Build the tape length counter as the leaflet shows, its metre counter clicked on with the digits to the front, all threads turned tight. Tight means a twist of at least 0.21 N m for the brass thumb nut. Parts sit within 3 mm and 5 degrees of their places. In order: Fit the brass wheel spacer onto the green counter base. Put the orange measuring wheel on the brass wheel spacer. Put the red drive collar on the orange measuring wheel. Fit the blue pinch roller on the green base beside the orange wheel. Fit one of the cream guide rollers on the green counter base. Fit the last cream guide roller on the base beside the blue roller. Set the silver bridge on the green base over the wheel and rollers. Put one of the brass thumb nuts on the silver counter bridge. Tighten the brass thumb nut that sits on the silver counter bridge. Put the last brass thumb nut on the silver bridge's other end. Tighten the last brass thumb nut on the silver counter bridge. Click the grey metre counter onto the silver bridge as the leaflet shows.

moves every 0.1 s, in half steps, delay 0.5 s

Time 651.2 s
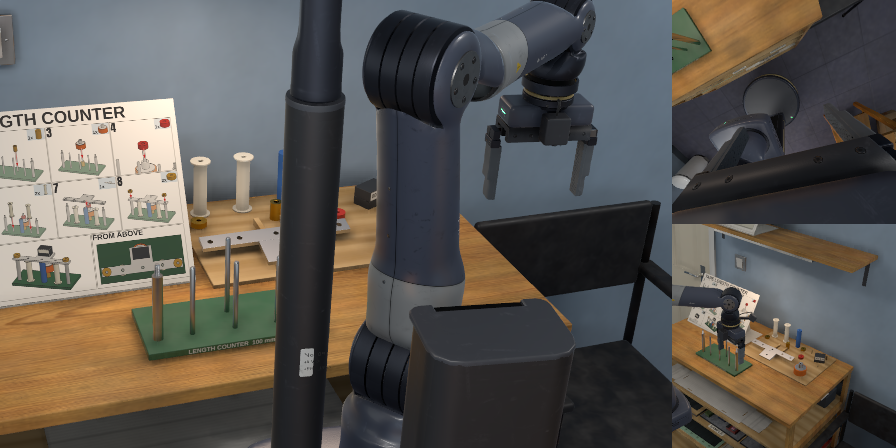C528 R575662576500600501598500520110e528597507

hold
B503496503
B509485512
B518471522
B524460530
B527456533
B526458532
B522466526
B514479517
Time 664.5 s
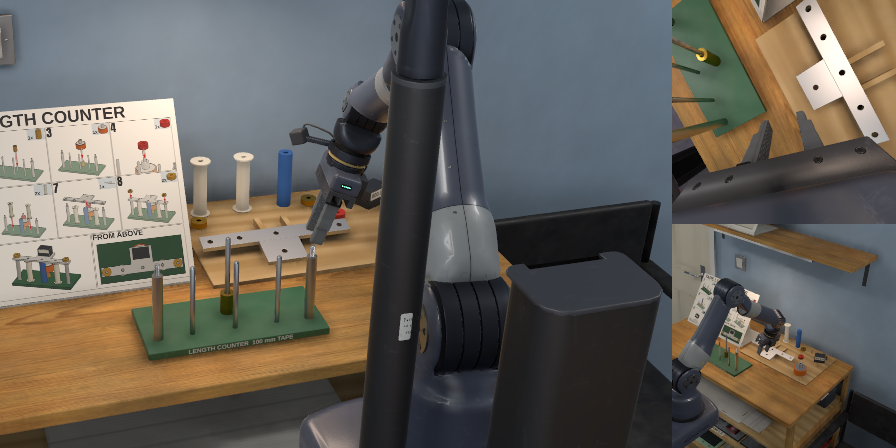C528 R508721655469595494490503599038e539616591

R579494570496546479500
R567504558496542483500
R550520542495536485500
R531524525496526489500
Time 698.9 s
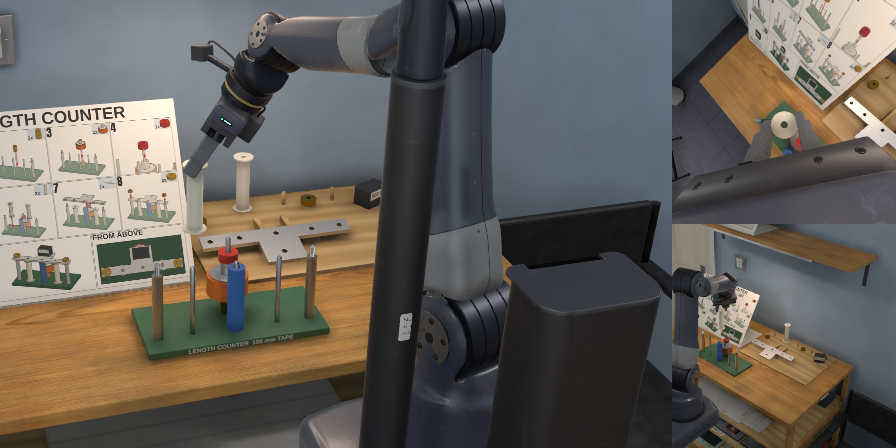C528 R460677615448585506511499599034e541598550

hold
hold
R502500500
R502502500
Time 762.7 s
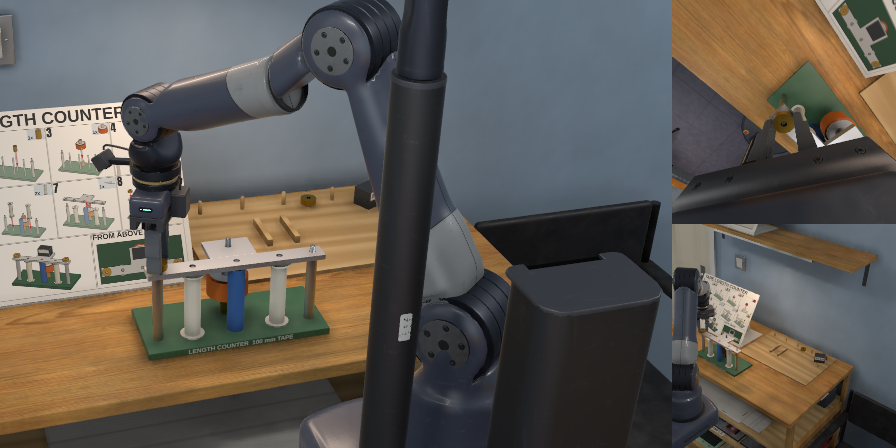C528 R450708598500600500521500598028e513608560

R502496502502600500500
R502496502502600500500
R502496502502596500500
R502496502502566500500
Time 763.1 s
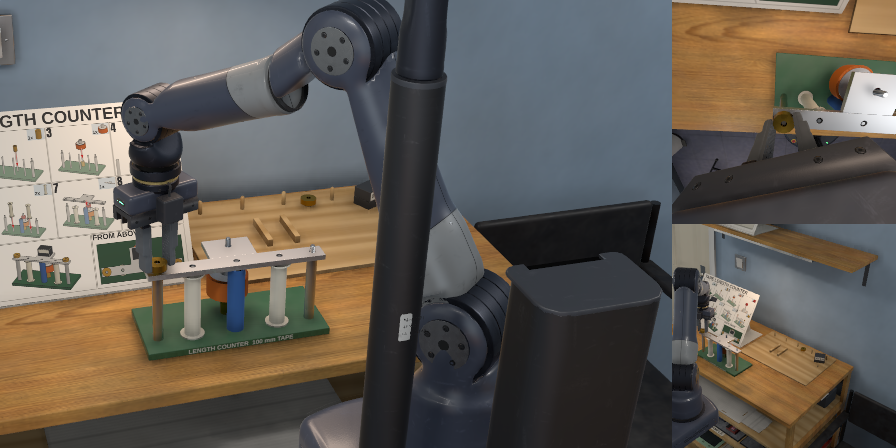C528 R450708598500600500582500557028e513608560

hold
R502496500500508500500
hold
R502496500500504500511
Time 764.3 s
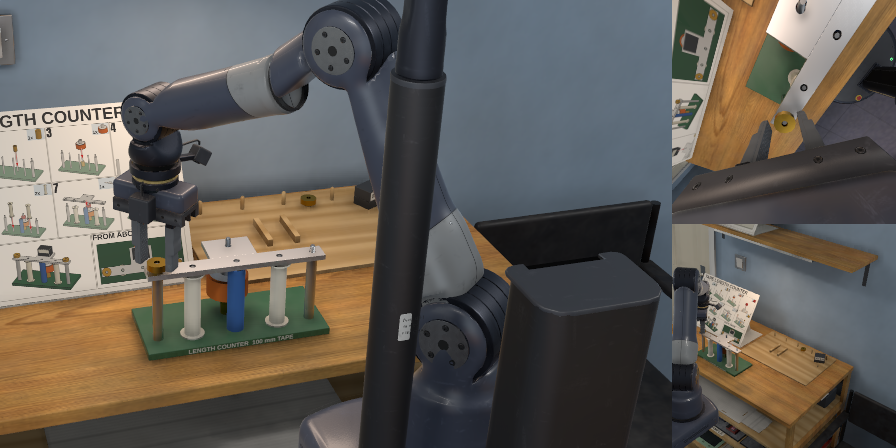C528 R449707598499600501591501459039e513608560

R547508596513474497500
R546520598513474499500
R546526598513474499500
R547528596513474499500
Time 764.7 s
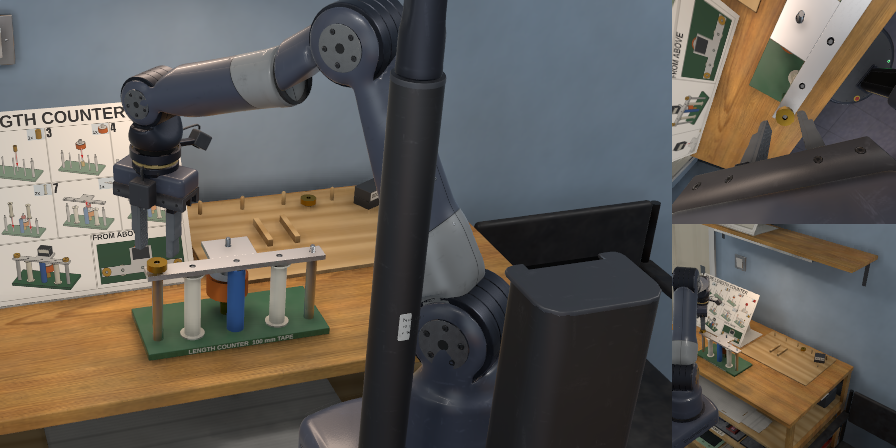C528 R450700599499600502592501461044e515607558

R547528596513474499500
R547528596513474499500
R546528598513474499500
R545526596512476501500
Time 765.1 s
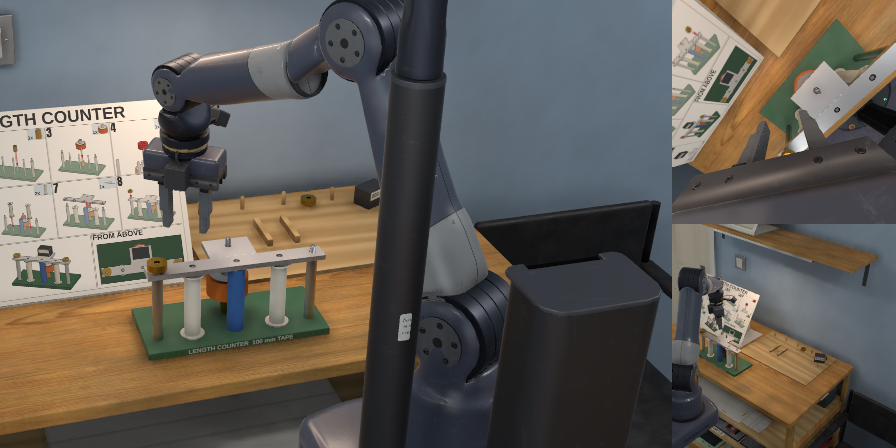C528 R459702619500599510598502480045e518607563

R545528596512474501500
R543528595512474503500
R545528596514474503500
R543526595514476503500
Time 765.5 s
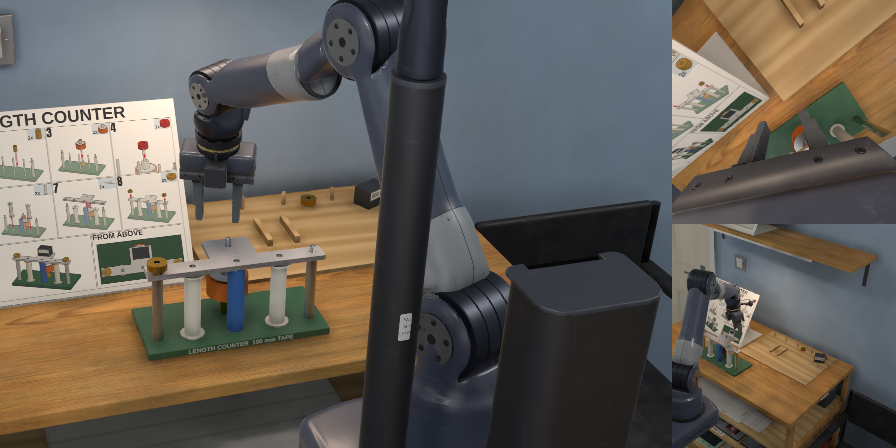C528 R469708641498598519600502500045e519610572

R543526595511474504500
R543526595511474504500
R545526596513474505500
R543528595513474505500
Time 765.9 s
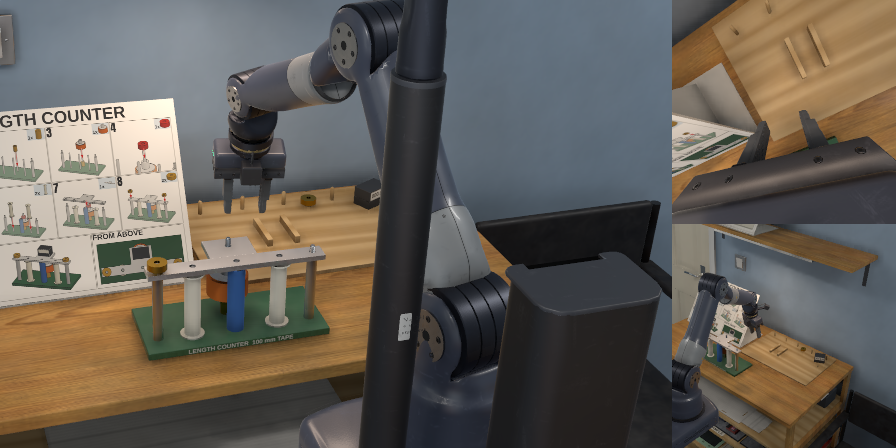C528 R478715662493596526598502519045e521615583

R543528595511474506500
R541526593511476506500
R541526593513476505500
R540526590513474505500
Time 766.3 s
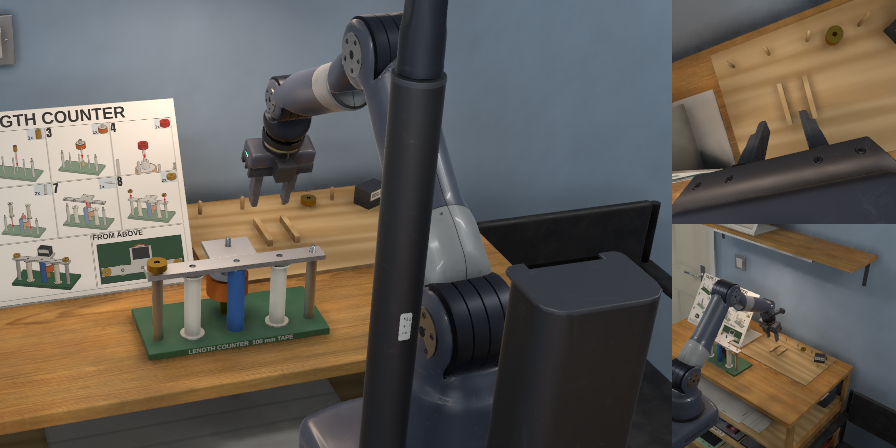C528 R487721683485593532593502537045e525623595

R536522577509478504500
R529516557507484504500
R514506532
R504500509
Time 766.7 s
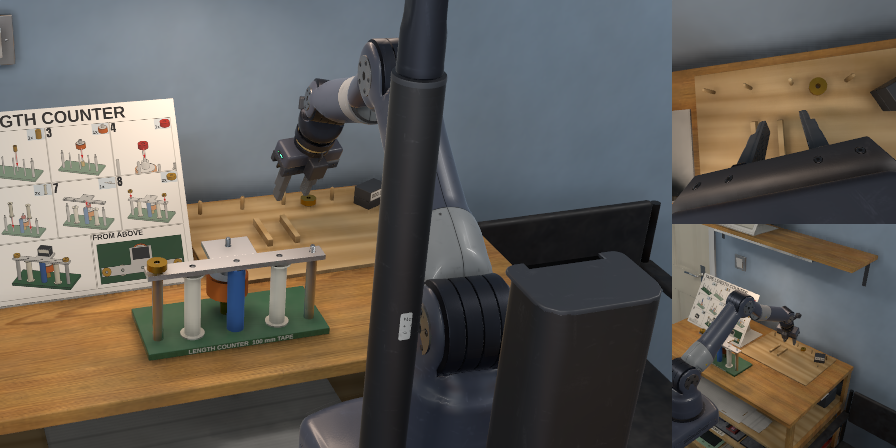C528 R497727704474590536584502554045e531635608

R500498498502498500500
hold
R500498498500500500500
R500498498
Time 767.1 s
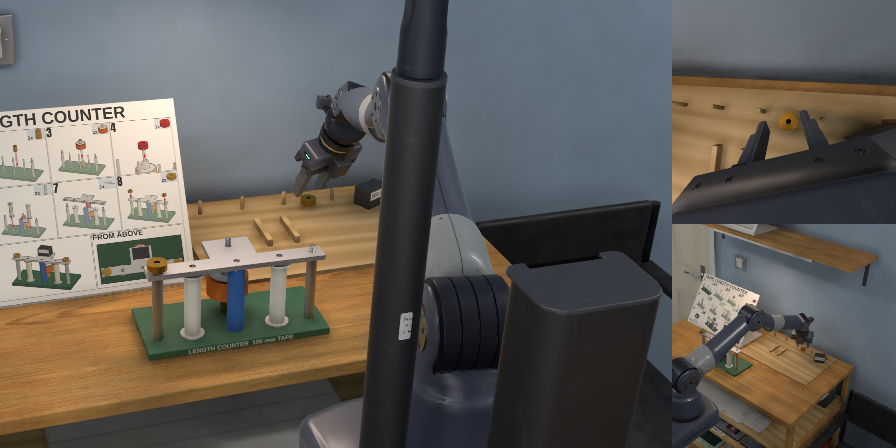C528 R504732719467587537575500566045e536650618

hold
hold
hold
hold
R498496498
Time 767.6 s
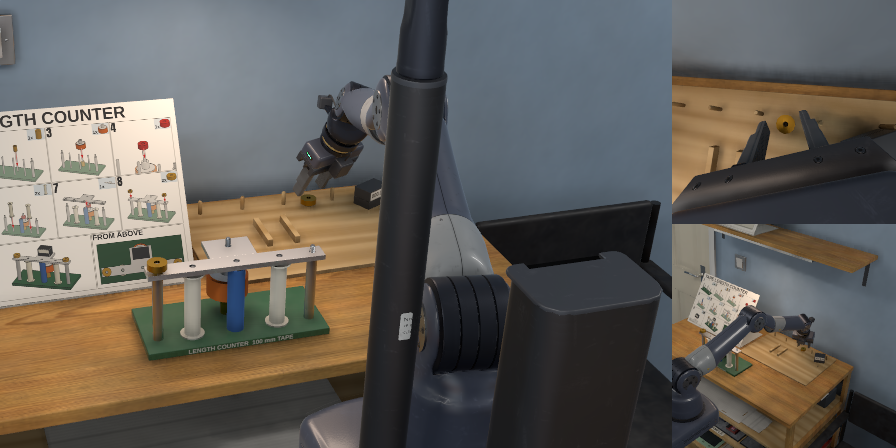C528 R504732719466586537574500567045e537652619

hold
R500498498
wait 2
R500510498500506500500
R500522498500512500500
R500528498500514500500
R502522498500510500500
R502512498500506500500
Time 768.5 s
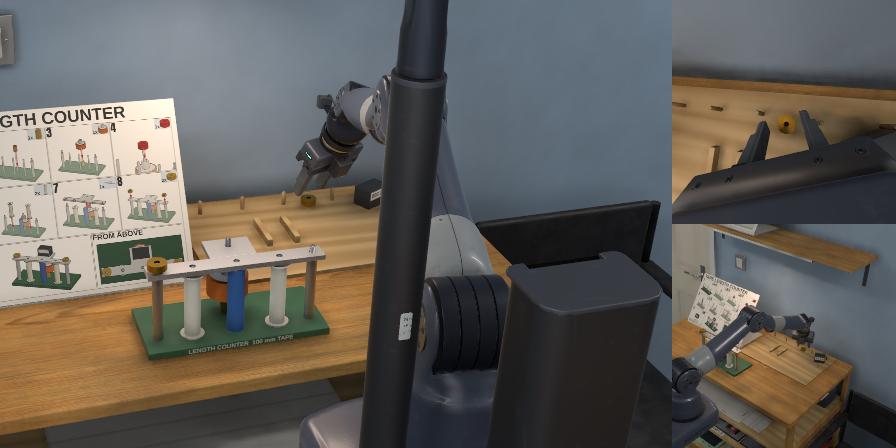C528 R503731719466586537574500567045e537652619

hold
hold
R500498498500500500460
R500498498500500500460
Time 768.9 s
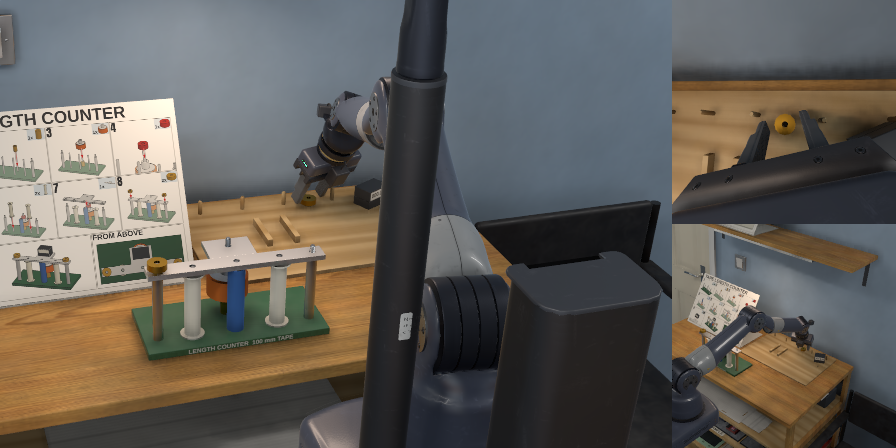C528 R503736719469587540579500561045e536653619

R500498498500500500460
hold
hold
hold
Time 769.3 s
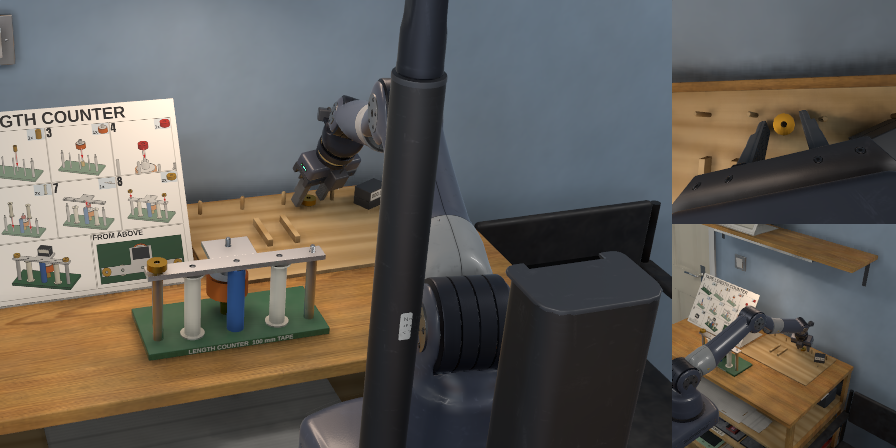C528 R504737719470587540580500559044e536653619

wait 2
R502476482500496500500
R502454462502494500500
R502444433502490500500
R502454406500486500500
R502460396498484500500
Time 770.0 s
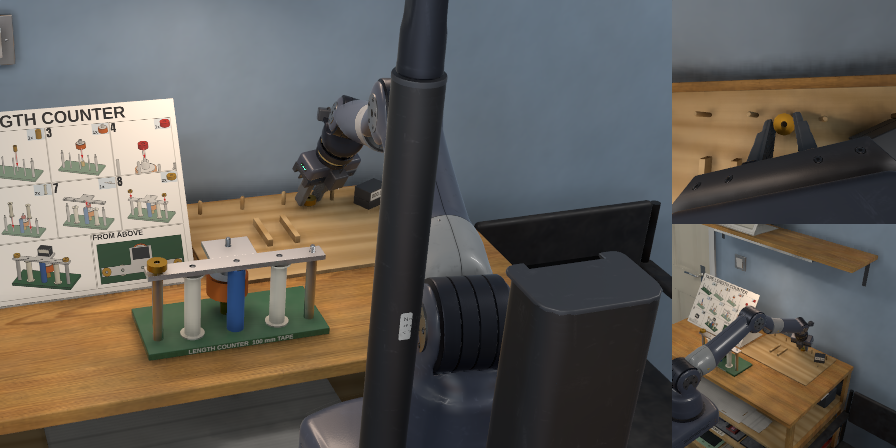C528 R503737719470587540581500559028e535653619

R501460392498484500500
R502462394498484500500
R502462394500484500500
R503462392500484500500
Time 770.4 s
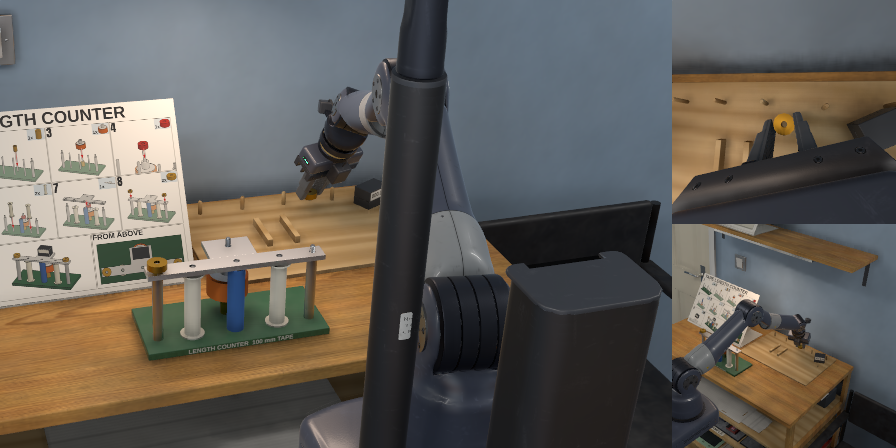C528 R504730711468586540578500563028e536642614

R502462394498484500500
R502460394498484500500
R502460394500484500500
R501460392500484502500
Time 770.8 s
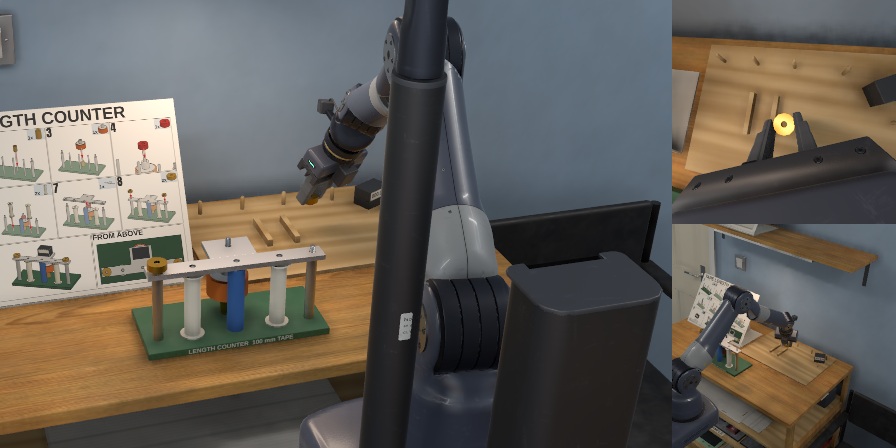C528 R504722689464586536570500571028e539623600

R500462394498484502500
R502462394498484500500
R502462394498484500500
R502462394500482500500
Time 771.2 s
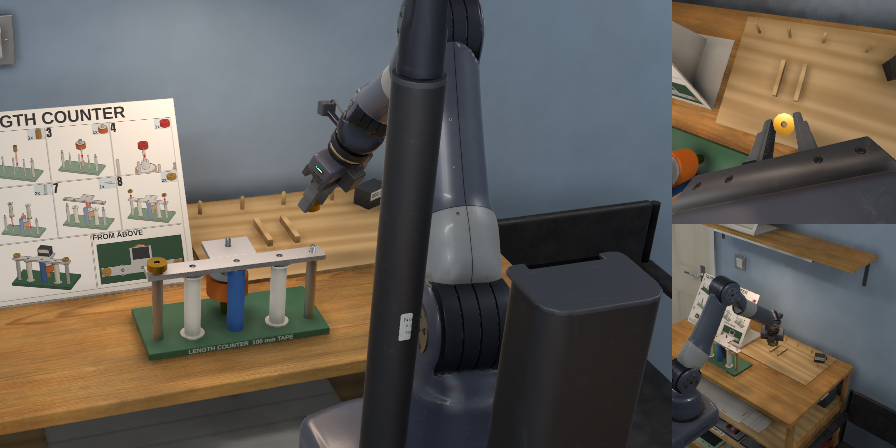C528 R504714666461586531562499579028e541610584

R502466398500484500500
R502488415498486500500
R501508437498488500500
R501512467
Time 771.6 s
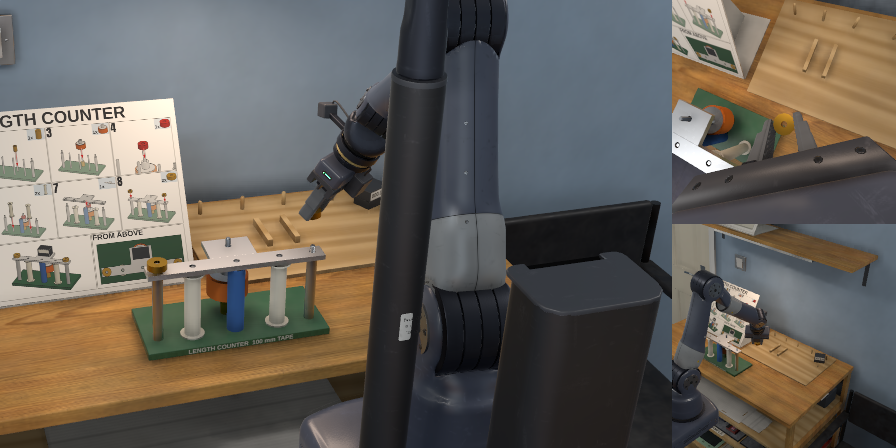C528 R504706643457586527552500585028e545601565

hold
R502500500500498500500
hold
hold
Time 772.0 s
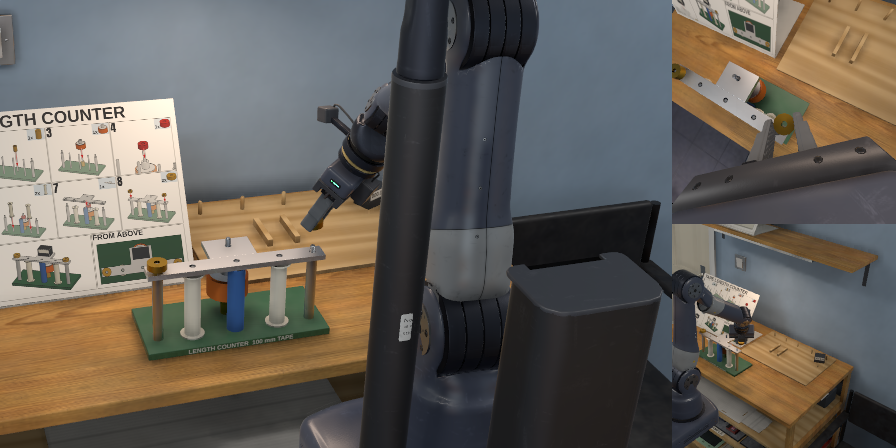C528 R505700622455586522542499591028e549597546

hold
hold
R500500500
hold
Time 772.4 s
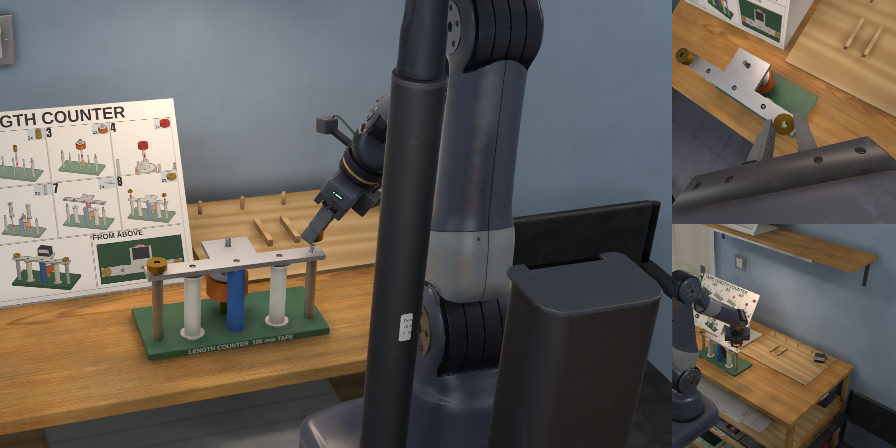C528 R505702618454587520539500592028e549597545

hold
R502500500
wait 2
R500506502
R499514504
R501516504
R502514502
R502512500
R500512500
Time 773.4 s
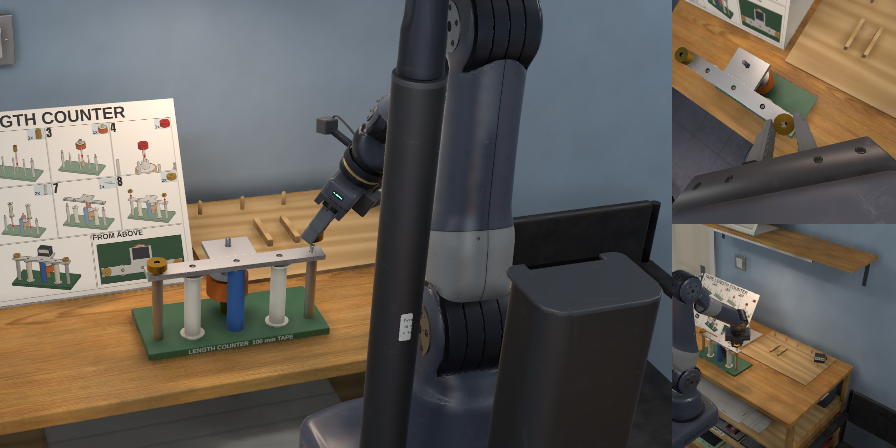C528 R505702618454587520539500592028e549597545

R500506502
hold
hold
R500506502500500500513
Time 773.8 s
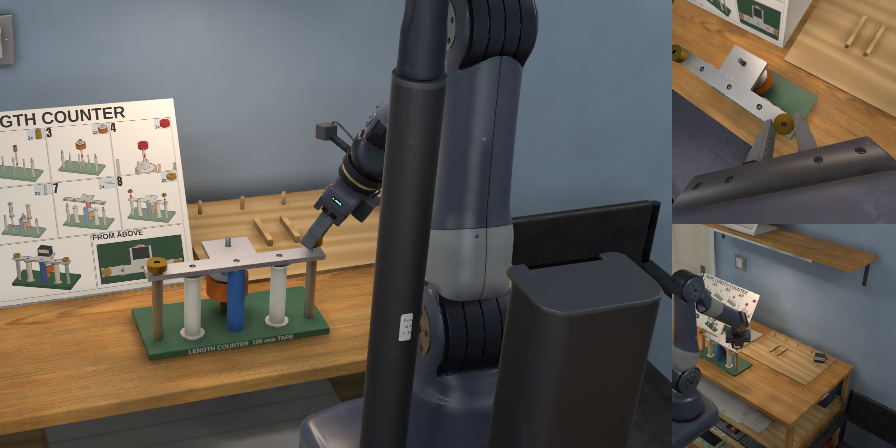C528 R505705619454587520539500592028e548597548

hold
R500504502
hold
R500496498498486491500
R501496496491458474500
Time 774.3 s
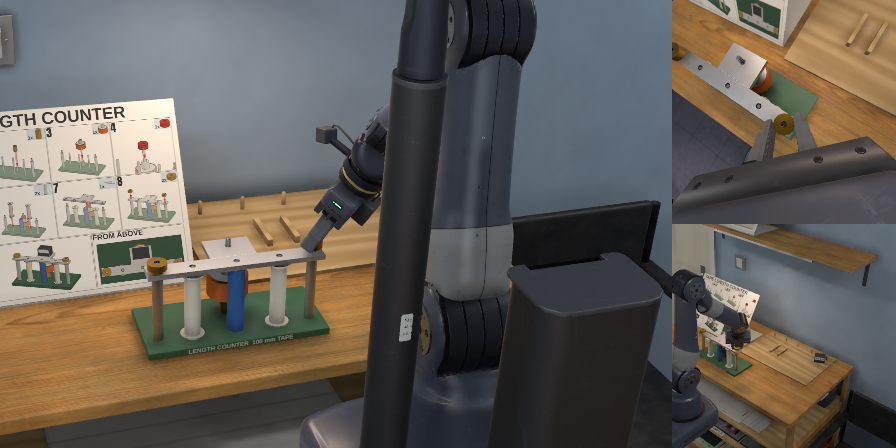C528 R505706619454586520539500592028e548597549

R502498498490440459500
R506500499494434454500
R506502499500434453500
R506502499506434452500
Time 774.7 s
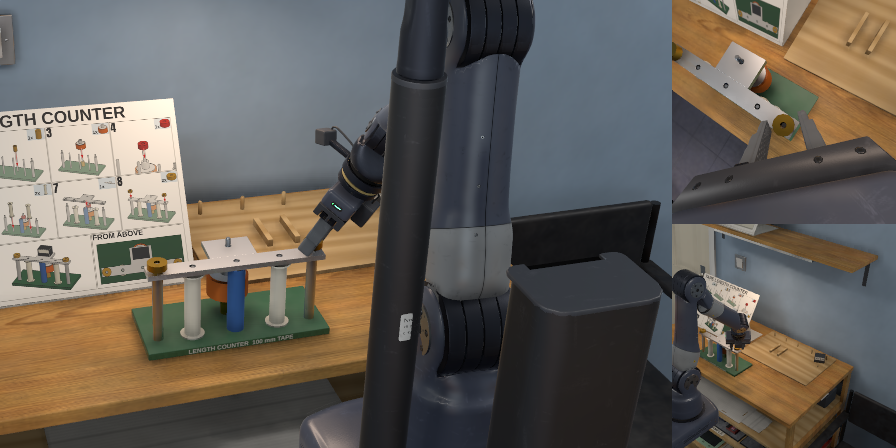C528 R504707619454587519538500593041e548597549

R504502499510432465500
R502500500505430485500
R502500500503426497500
R502500500500426500500
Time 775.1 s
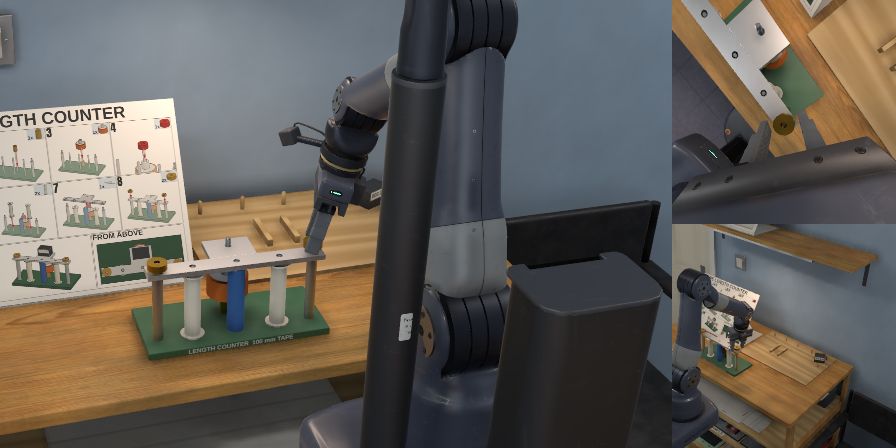C528 R505707618478598499495500600041e544599556

R502500498500426502500
R502500500500428502500
R502498498500444500500
R502498498500472500500
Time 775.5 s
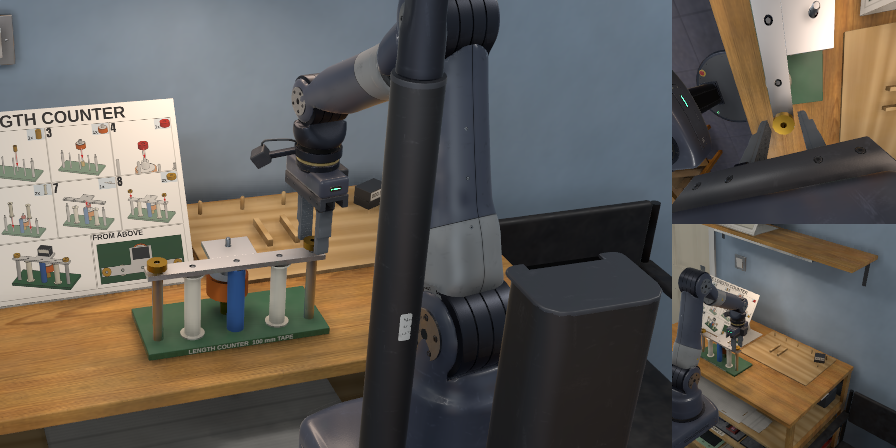C528 R505707618500600499446500584041e539600559

R500500500
hold
hold
R502500498502500500500
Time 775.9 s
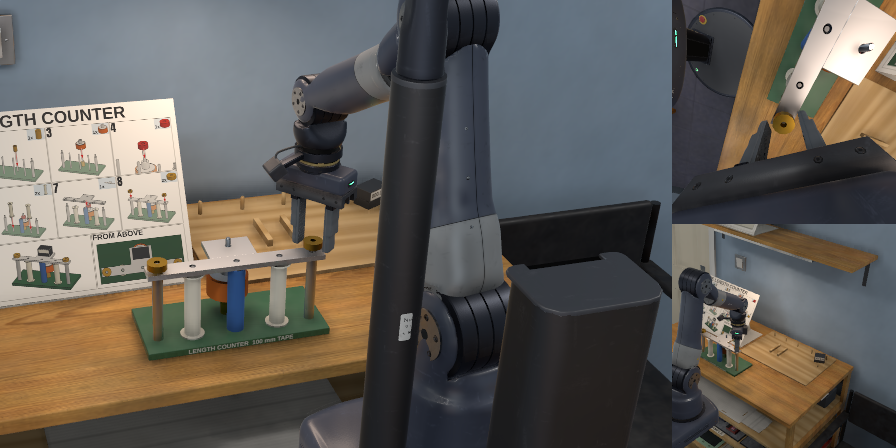C528 R505707618500600499411500545041e539600559

R500502498502500500460
R500502498
hold
hold
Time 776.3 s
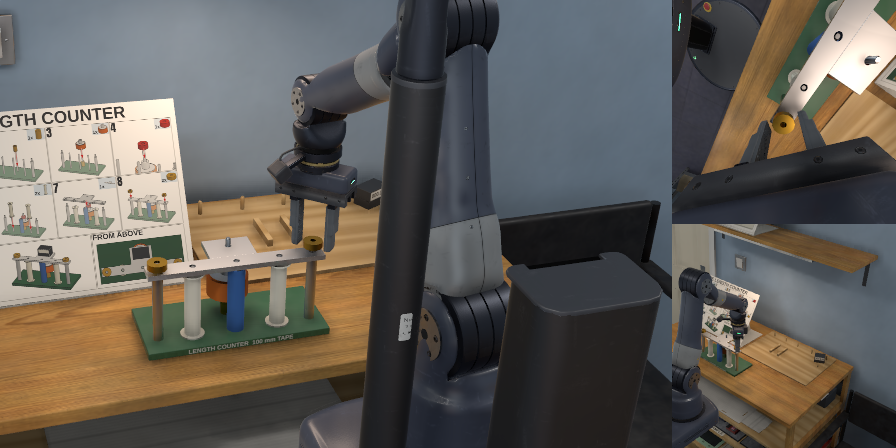C528 R505707618500600499408500539041e539600559

hold
hold
R502500500500506500500
R502500500500542500500
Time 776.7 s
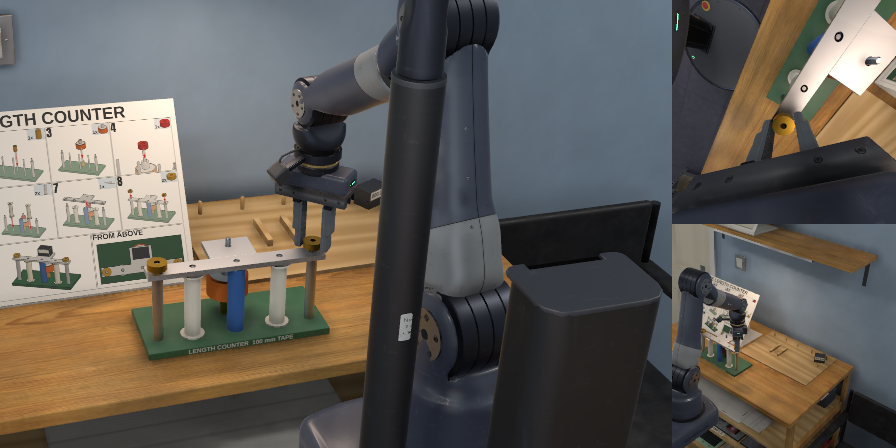C528 R505708618500600500408500539029e539600559

R502500500500584500500
R500500500500604500500
R500498500500606500500
R500498500500606500500
R502498500500606500500
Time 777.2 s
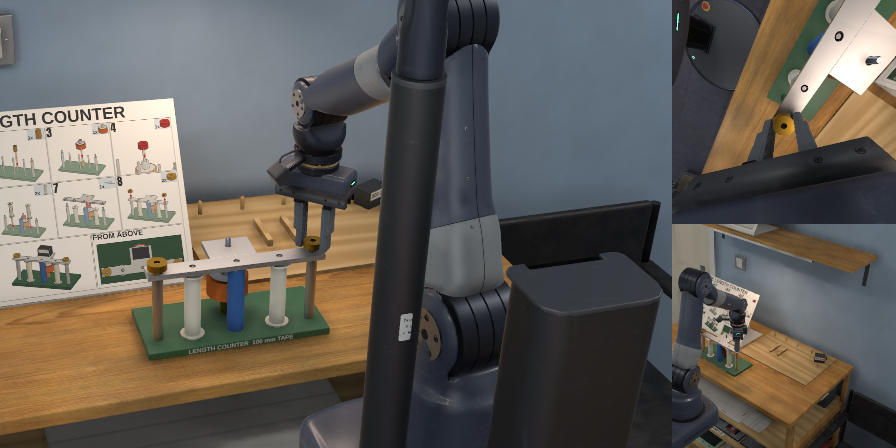C528 R505708618500600500408500540028e539600559

R502498500500608500500
R502498500500608498500
R500498500500606498500
R500498500500608500500
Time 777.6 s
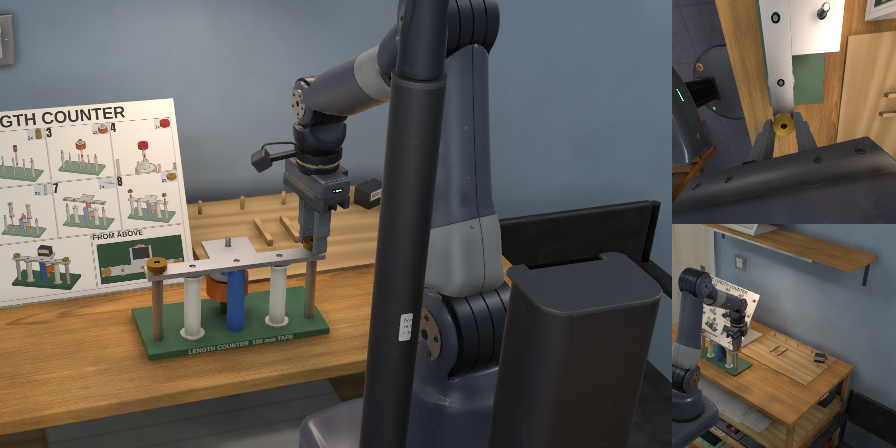C528 R505708618500600500456500590028e539600559

R500498500500608500500
R502498500500604500500
R502498500500606500500
R502498500500606500500
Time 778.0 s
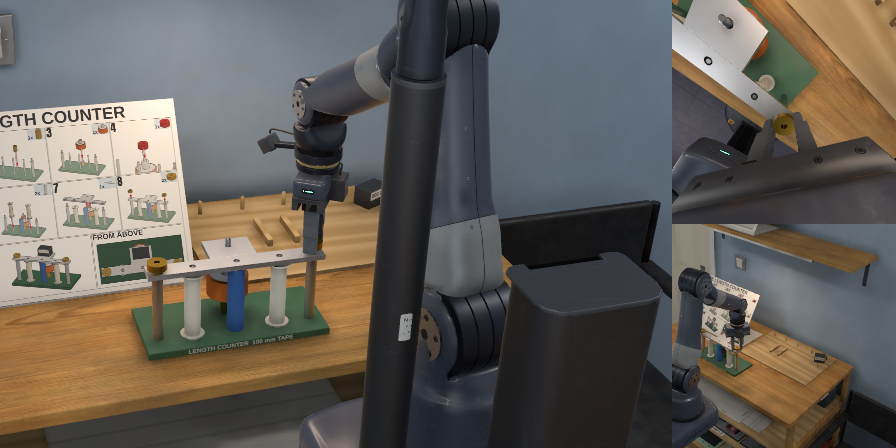C528 R505708618500600500532500595028e539600558

R502498500500606500500
R502498500500608500500
R502498500500608498500
R502498500500606498500
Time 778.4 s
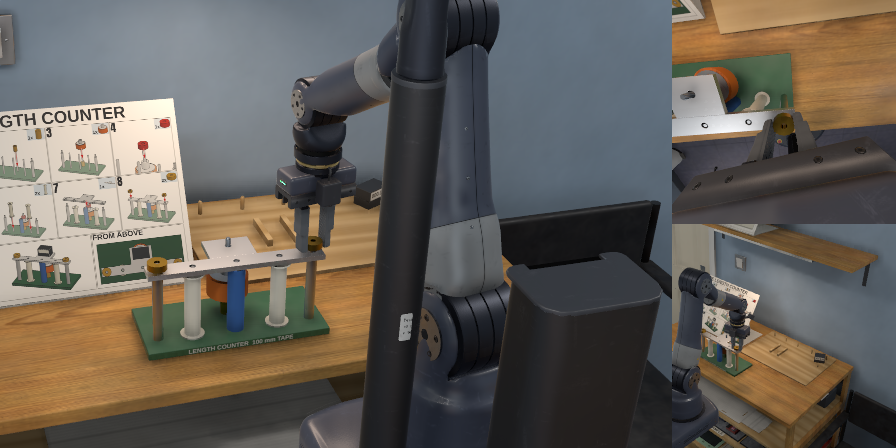C528 R505708618500600500590500544028e539600559

R502498500500606500500
R502498500500608500500
R502498500500606498500
R502498500500606498500
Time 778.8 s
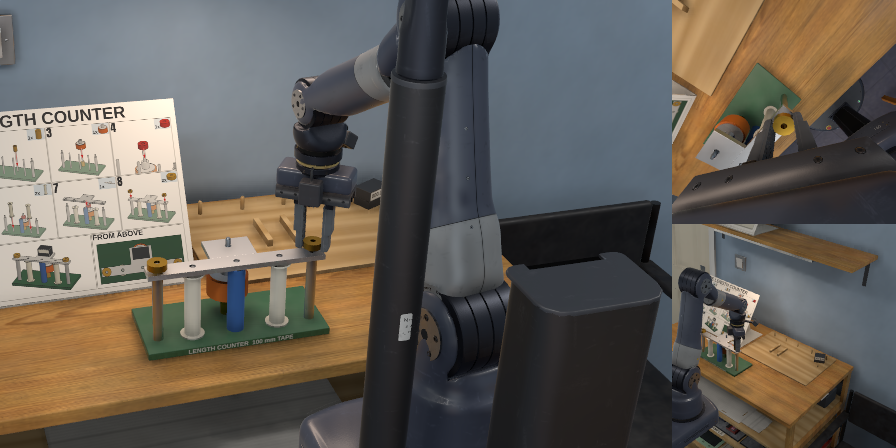C528 R505708618499600500594501466028e539600559

R502498500500606500500
R502498500500606500500
R502498500500606500500
R502498500500598500500
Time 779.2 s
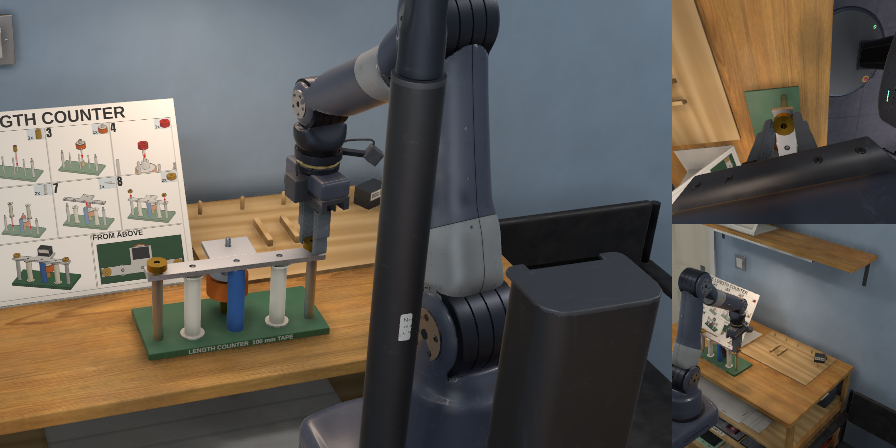C528 R505708618499600500542501409028e539600558

R502498500500562500500
hold
R502498500500504500500
hold
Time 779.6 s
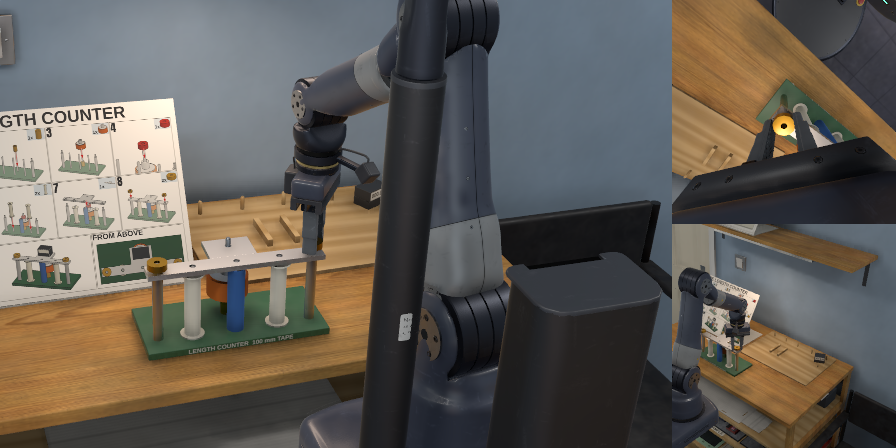C528 R505708618500600500465500406028e539600559

hold
R502498500500500500510
hold
hold
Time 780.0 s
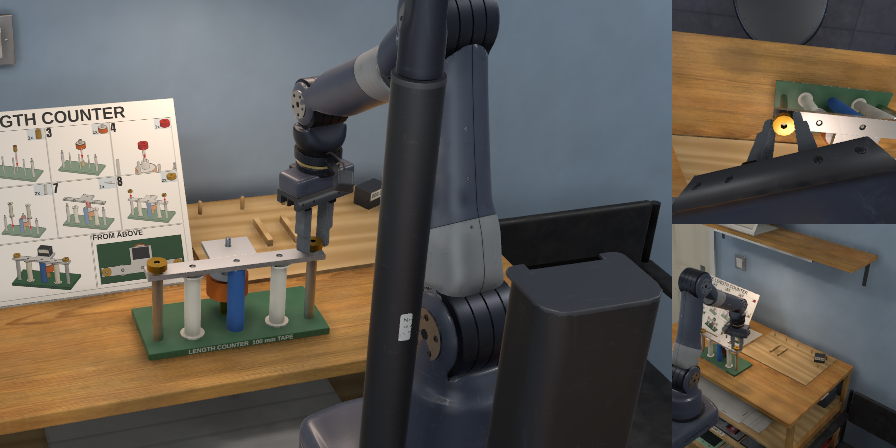C528 R505708618499600500426500432028e539600559

hold
R500498498500492500500
R500498498500454500500
R500500500500412500500
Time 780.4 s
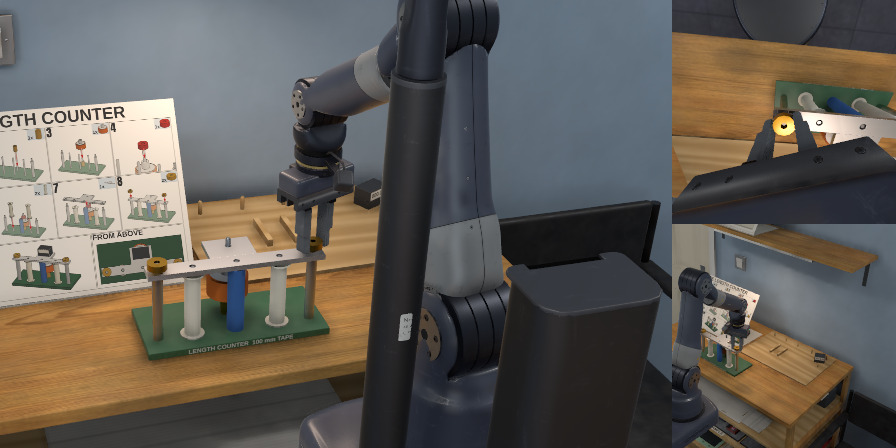C528 R505708618500600500426500433030e539600559

R502500500500394500500
R502500498500390500500
R502498498500392500500
R500498500500390500500
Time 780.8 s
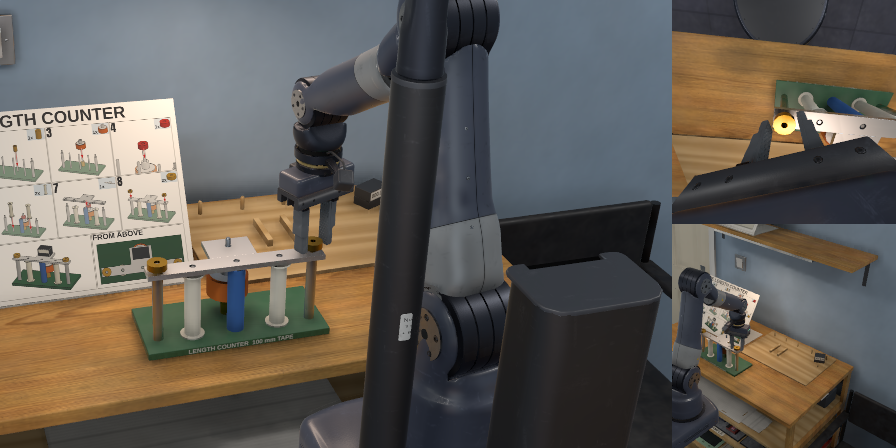C528 R505708618500600500427500431038e539600558

R500500500500388500500
R502500498500390500500
R502500498498388500500
R502498500498390500500
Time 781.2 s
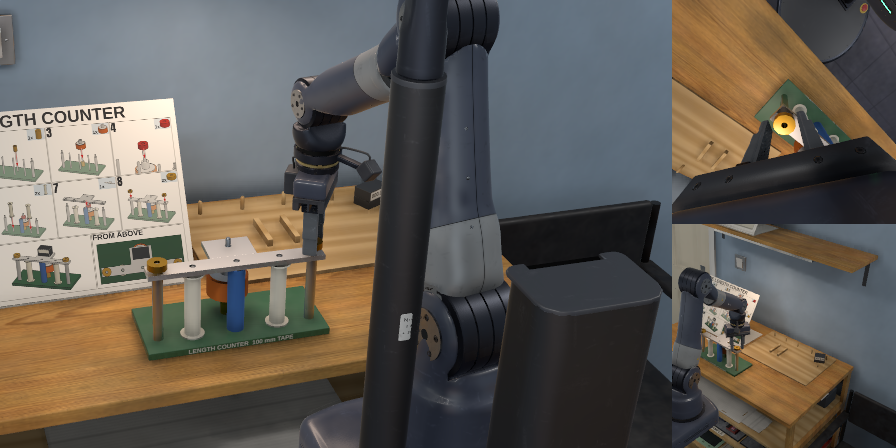C528 R505708618500600500491500400038e539600558

R502500500500390500500
R502500500500390502500
R500498498500390502500
R500498500500388500500
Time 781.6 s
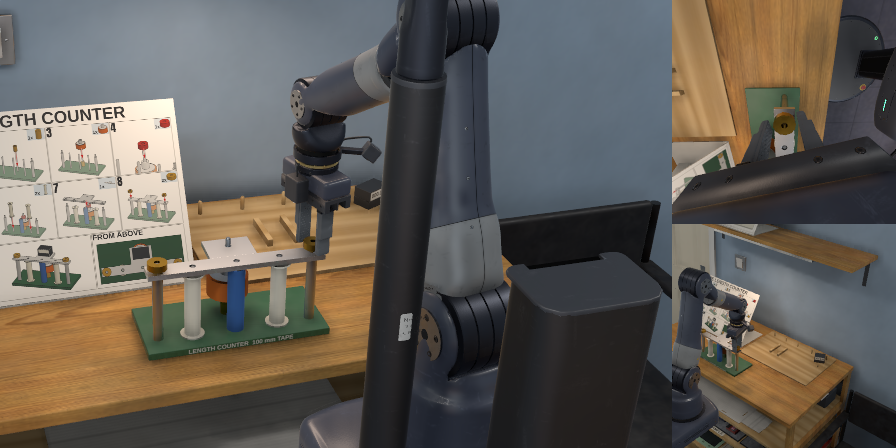C528 R505708618500600501567501426038e539600558

R502500498500390500500
R502500500500390500500
R502498500500390500500
R500498500500390500500
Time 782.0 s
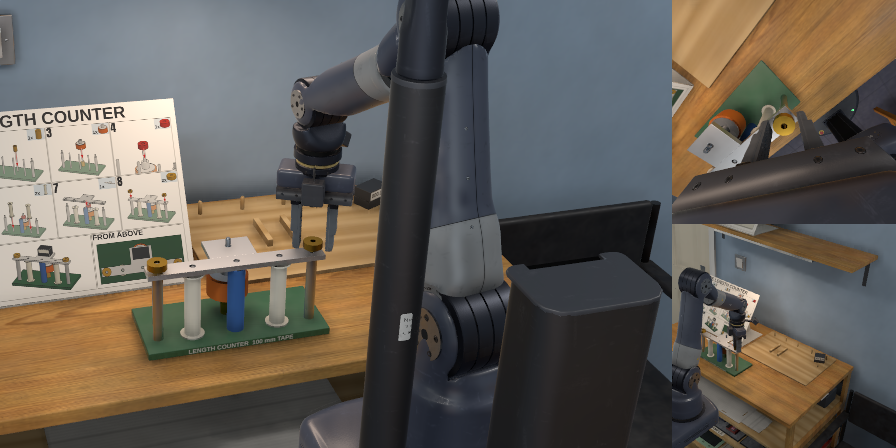C528 R505708618500600500600500498038e539600559

R500500498500390500500
R502500498500390500500
R502500498500390500500
R502498500500390500500
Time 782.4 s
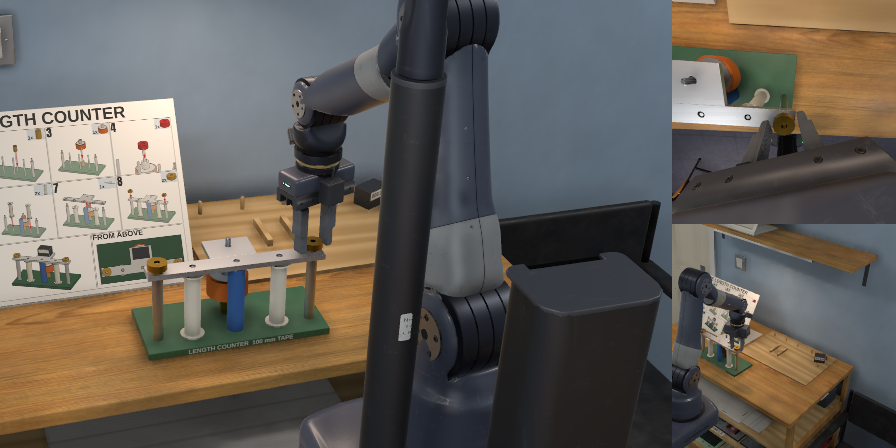C528 R505708618500600500569500572038e539600559

R502498500500388500500
R502500500500390500500
R500500498500390500500
R500500498500390500500
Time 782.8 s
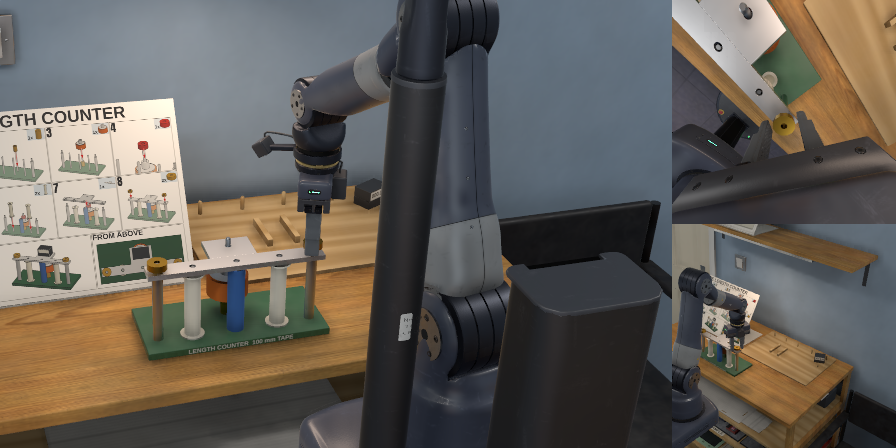C528 R505708618500600500494500600038e539600558

R502498500500390502500
R502498500500398502500
R502498500500436500500
R500500498500476500500
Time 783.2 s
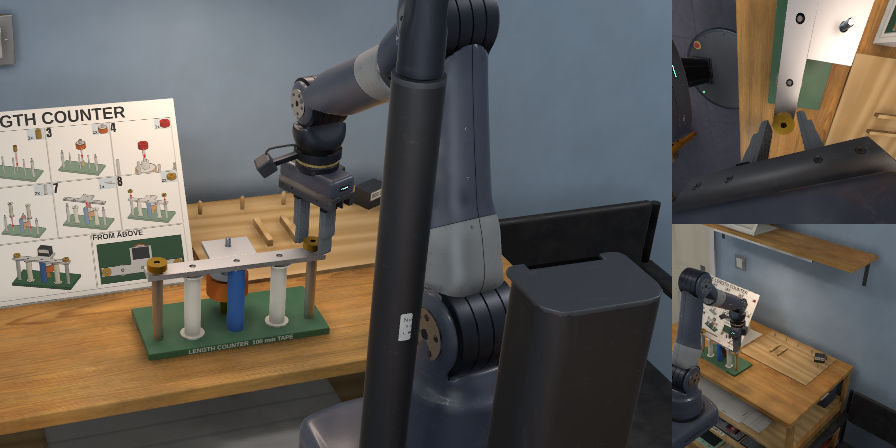C528 R505708618500600500423500564038e539600559

R500500500500496500500
R502500500500500500462
hold
hold
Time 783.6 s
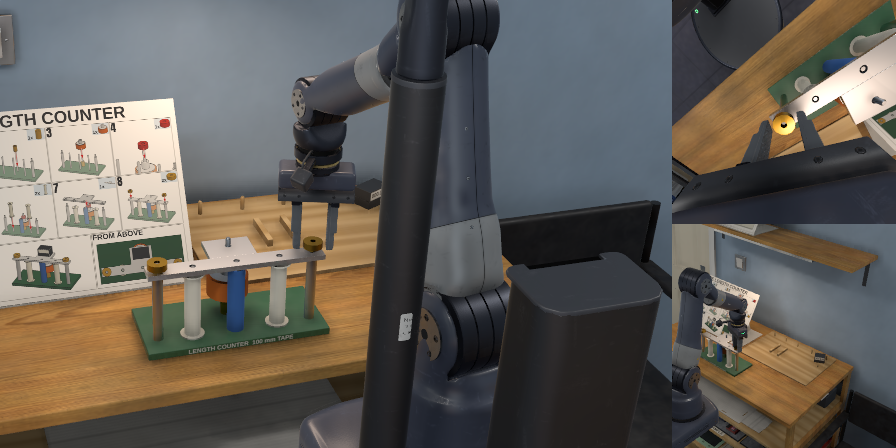C528 R505708618499600500401499489038e539600558

hold
R502498498500508500500
R502498498500546500500
R502498498500588500500
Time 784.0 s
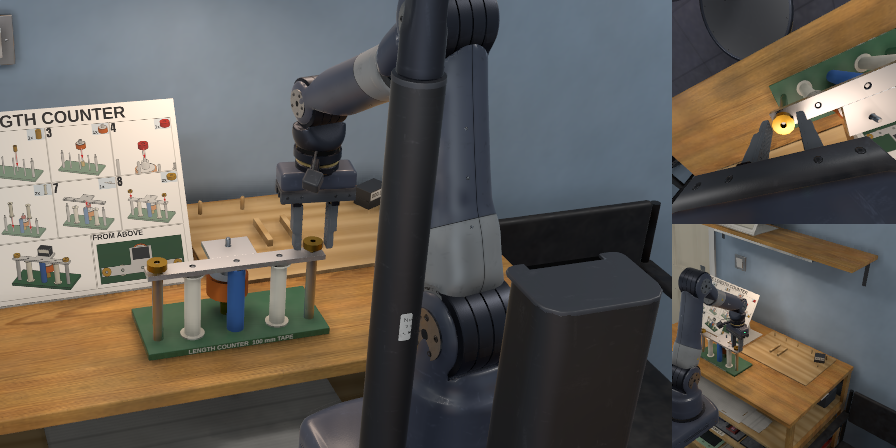C528 R505708618500600500402500478033e539600559

R500498498500608500500
R500498498500610500500
R500498498500610500500
R500498498500612500500
